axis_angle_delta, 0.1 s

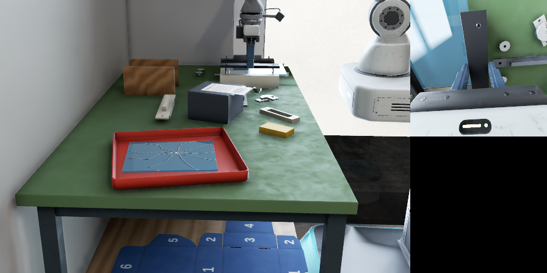R 452 -59 78, 0 0 -100, -6 100 0, 36. Base. Camera 435 1506 402, 9 -93 -34, -99 -10 0

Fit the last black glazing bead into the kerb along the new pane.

position: 0.0 0.0 -0.5; gripper: 3.1
base: 0.0 0.0 0.0
